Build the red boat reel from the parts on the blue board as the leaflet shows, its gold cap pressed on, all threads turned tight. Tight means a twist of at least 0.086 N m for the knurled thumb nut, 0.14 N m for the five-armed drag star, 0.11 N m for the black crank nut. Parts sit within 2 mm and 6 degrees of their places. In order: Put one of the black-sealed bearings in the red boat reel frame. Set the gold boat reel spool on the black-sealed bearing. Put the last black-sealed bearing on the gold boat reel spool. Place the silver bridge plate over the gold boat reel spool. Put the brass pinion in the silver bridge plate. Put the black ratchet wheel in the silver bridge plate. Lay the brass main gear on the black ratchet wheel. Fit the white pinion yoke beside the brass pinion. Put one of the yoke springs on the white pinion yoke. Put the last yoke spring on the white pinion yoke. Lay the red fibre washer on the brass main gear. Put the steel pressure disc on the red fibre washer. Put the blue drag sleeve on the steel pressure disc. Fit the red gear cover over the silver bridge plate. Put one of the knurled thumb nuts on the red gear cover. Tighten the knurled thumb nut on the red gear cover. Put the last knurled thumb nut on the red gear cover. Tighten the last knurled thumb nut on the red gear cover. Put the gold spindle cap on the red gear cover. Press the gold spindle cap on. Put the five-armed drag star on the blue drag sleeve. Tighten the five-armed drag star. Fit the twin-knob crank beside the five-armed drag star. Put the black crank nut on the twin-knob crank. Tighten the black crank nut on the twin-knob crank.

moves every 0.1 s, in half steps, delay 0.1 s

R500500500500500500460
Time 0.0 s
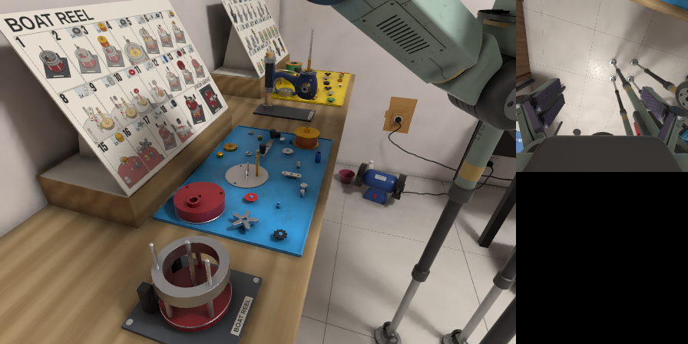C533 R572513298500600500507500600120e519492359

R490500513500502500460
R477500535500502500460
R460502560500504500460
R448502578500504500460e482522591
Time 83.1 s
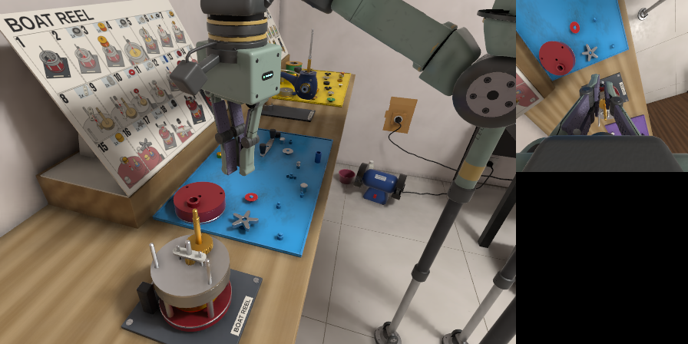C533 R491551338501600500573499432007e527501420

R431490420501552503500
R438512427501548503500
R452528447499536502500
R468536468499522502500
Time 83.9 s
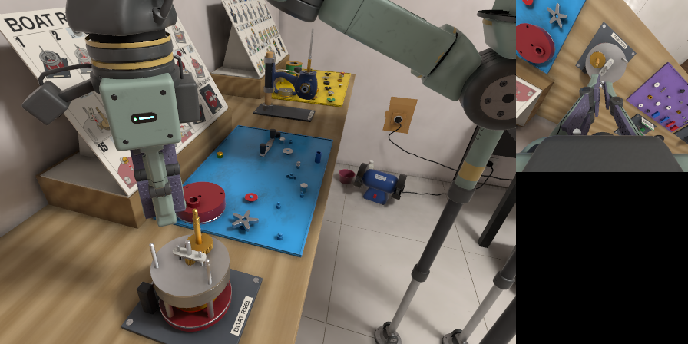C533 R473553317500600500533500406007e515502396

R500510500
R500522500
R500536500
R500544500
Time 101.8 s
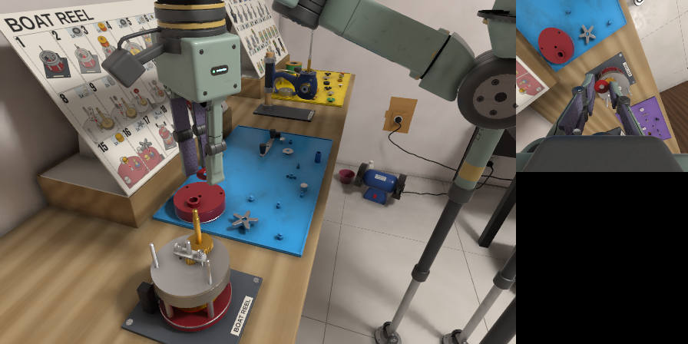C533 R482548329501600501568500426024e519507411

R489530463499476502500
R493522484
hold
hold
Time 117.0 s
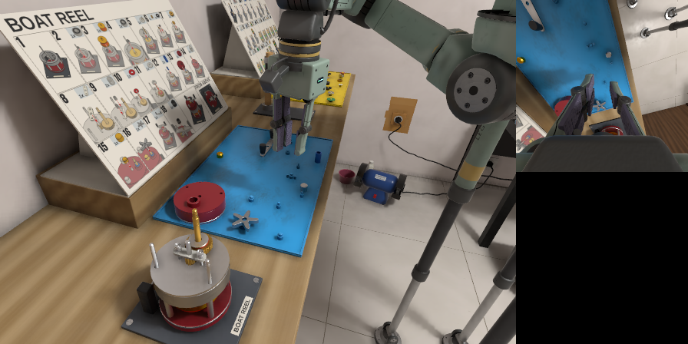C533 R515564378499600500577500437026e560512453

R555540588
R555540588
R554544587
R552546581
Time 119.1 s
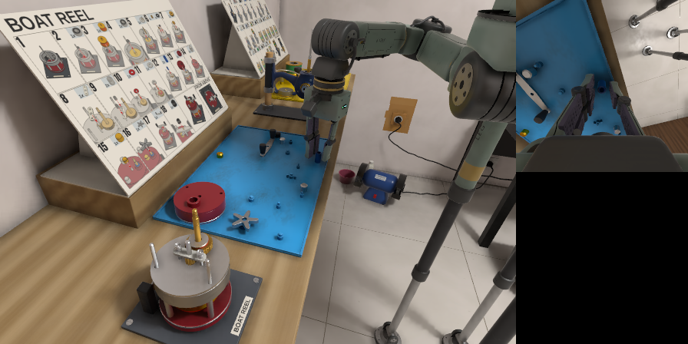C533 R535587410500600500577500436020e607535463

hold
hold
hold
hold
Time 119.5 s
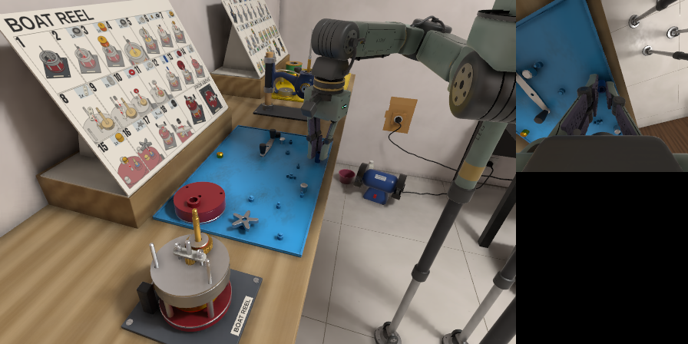C533 R535587410500600500577500436012e607535463

hold
hold
hold
R498472496
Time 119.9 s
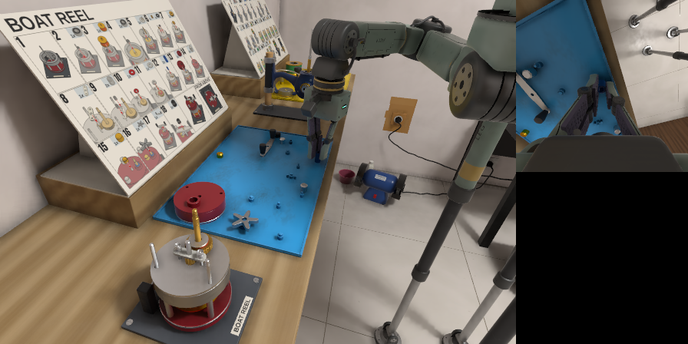C533 R535587410500600500577500436011e607535463

R495442493
R487424479
R475424460498498499500
R461434440
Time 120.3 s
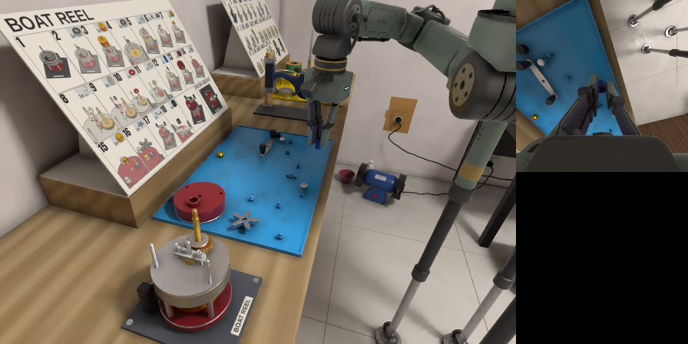C533 R533574406500600501577501436011e603529463

R451446421
R444462410
R442470409
R442474409499498502500
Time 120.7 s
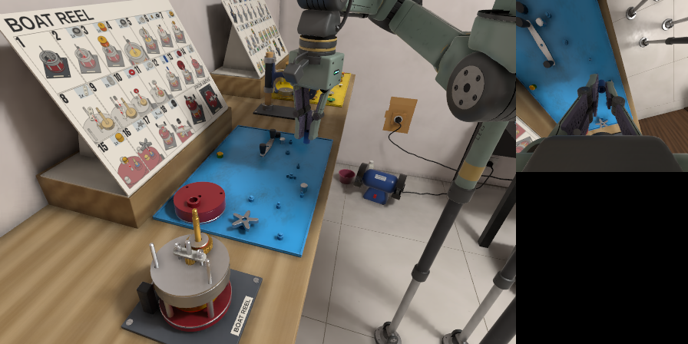C533 R522564389501600500577500436011e581516460

R442474409
R440474408
R440472408
R440474408499498502500
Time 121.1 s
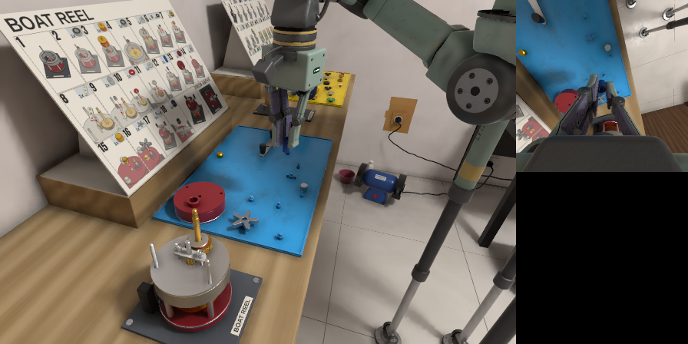C533 R510558369500600500578500437011e557506449

R444474410
R442472409e418486422
R443474411e415514423
R440474408e419516413
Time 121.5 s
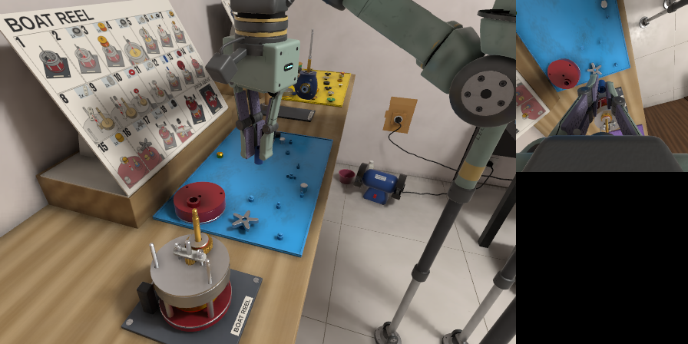C533 R497552350500600500578500438011e538501433

R442476409500498500500
R442476409
R446484413
R456504433
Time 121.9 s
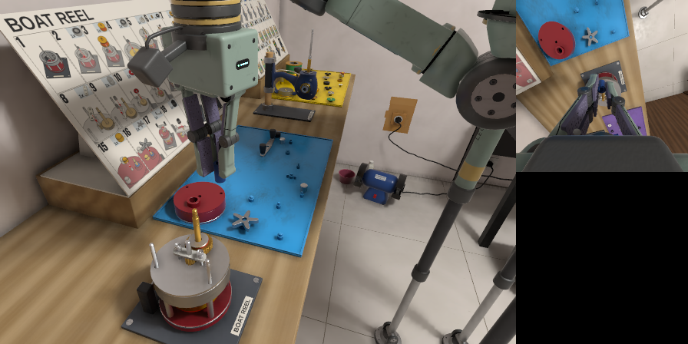C533 R485547330501600501579499438011e522502413

R471520458
R485518482
hold
hold
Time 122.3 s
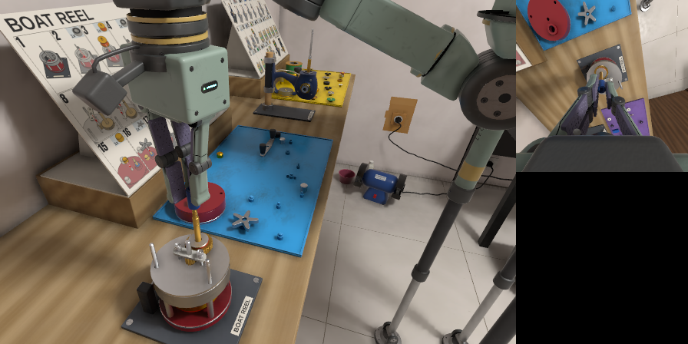C533 R480549321501600500579500438011e517502402

hold
R499506502
R501510503
R502514501
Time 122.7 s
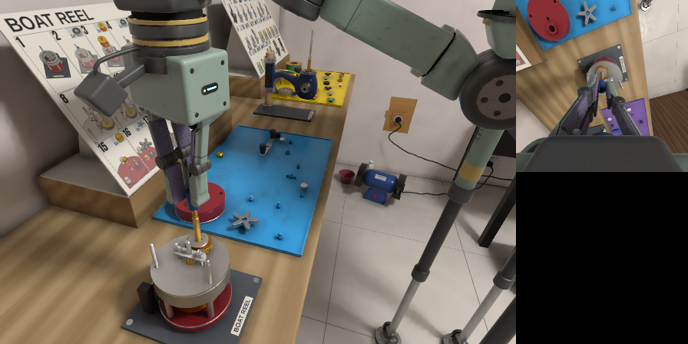C533 R480550322500600500579500439011e517503403

R500518500
R500522500
R500526500
R500536500
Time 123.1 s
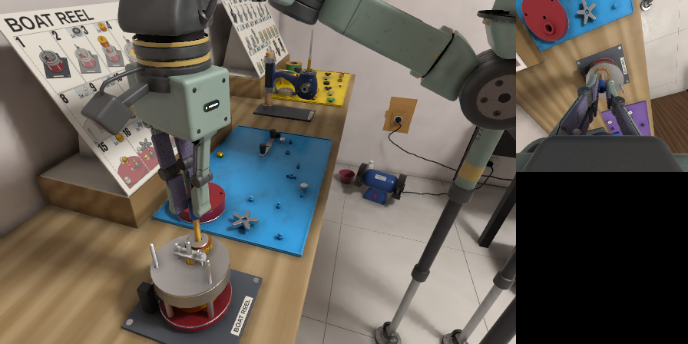C533 R480554322500600500579500439011e517504403

R500544500499500502500
R500538500
R500524500
hold
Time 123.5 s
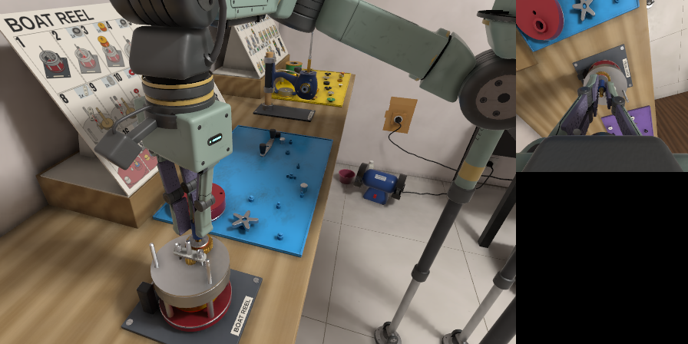C533 R480562322500600500579500439011e516508405

R500504500
hold
hold
R500500500500500500510
R500500500500500500505
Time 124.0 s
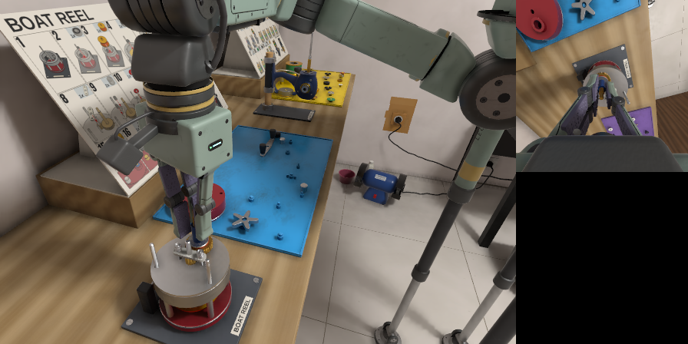C533 R480563322500600500579500439012e516508405

hold
hold
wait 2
R500474500
R500448500
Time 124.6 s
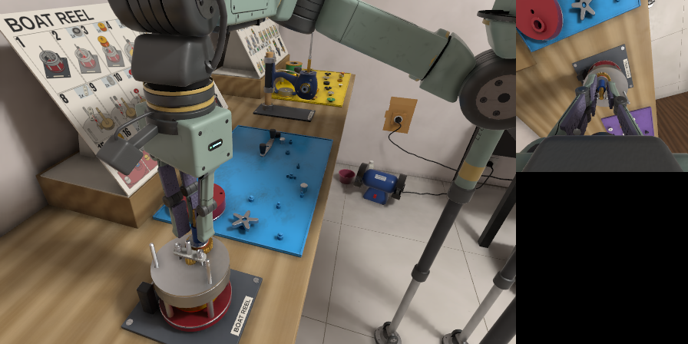C533 R480563322500600500579500439017e516508404

R500426504
R497424512500504500500
R492450537500516500500
R489486563501524498500
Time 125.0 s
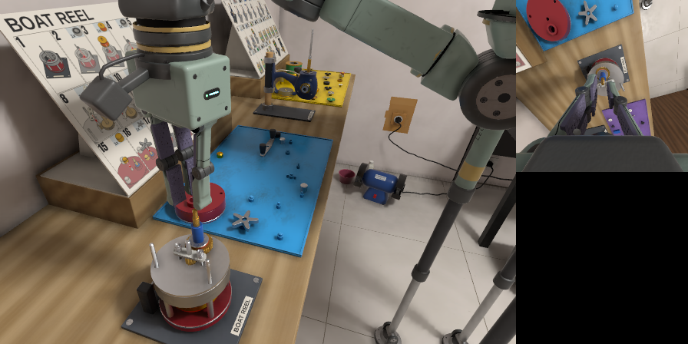C533 R479549323500600500578500438017e518502404

R485524577501530498500
R484554576500530500540
R484570576500530500540
R486570573500528500540
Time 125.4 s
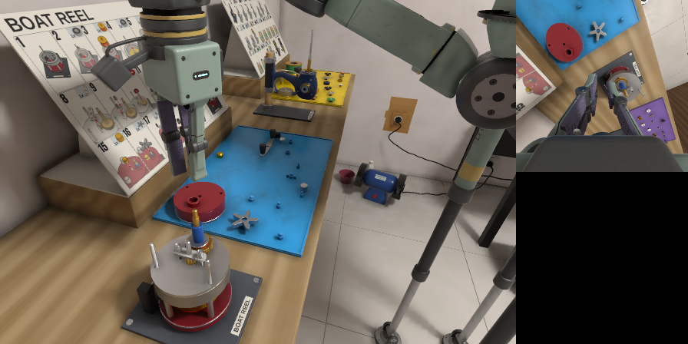C533 R476552338500600500564500423018e523503415

R487570571500528500540
R487572571500528500540
R488570569500528500540
R487566566500526500540
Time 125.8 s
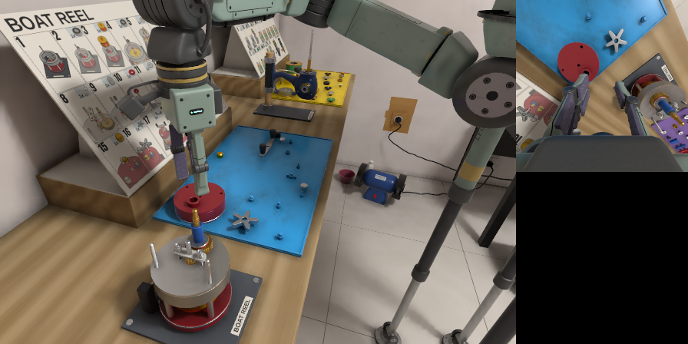C533 R473570355500600499544500410054e529511429

R489554554502522501540
R494538538502516501540
R496520519500508500532
R499506506
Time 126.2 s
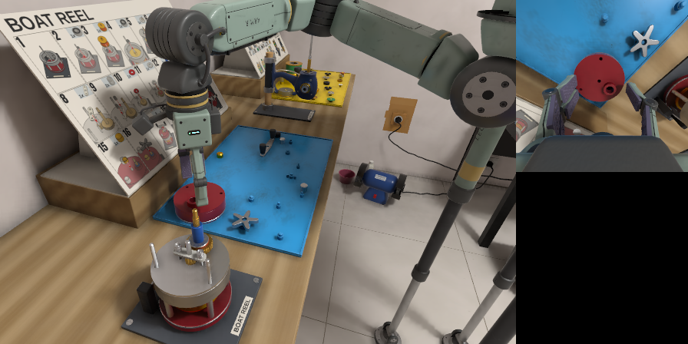C533 R471580365500600500531500405085e531514433

hold
hold
R501518498
R503536499
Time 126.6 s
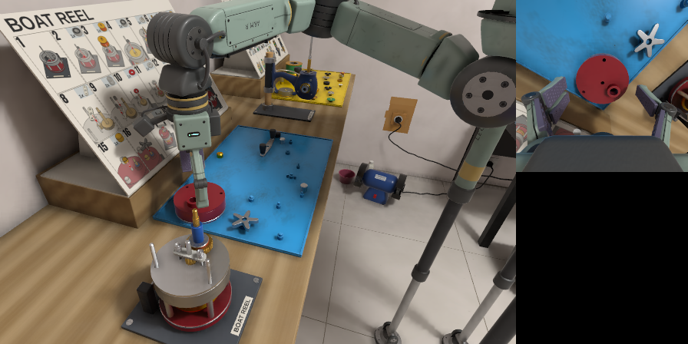C533 R471580366500600500530500405108e531515433

R503538499
R502528501
R500516500
hold
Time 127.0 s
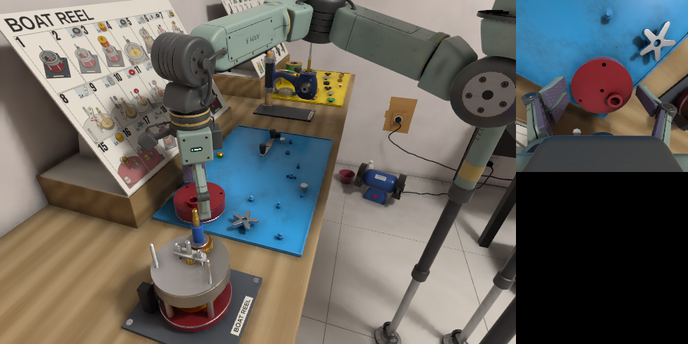C533 R471587366500600500530500405108e531518434

hold
hold
R500498500500500500460
R500500500500500500460
R500500500500500500460
